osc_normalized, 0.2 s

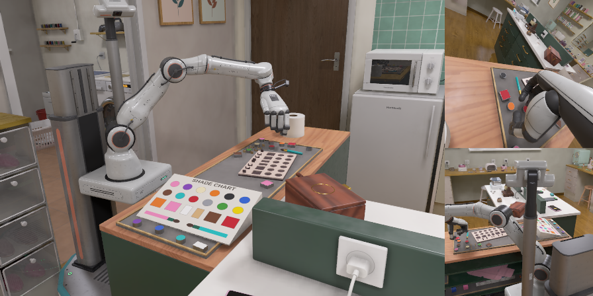R 639 373 58, 0 1 -100, 67 -75 0, 16, tips 24 41 154, 25 93 156, 9 62 105, -14 57 94, -30 55 85. Base. Camera 1099 -1121 535, -42 85 -33, 90 43 -4

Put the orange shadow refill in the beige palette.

[0.029, -0.011, -0.056, 0.000, 0.000, 0.000, 0.77, 0.000, 0.000, 0.000, 0.000, 0.000, 0.000, 0.000, 0.000, 0.000, 0.000, 0.000, 0.000, 0.000, 0.000, 0.000, 0.000, 0.000, 0.000]
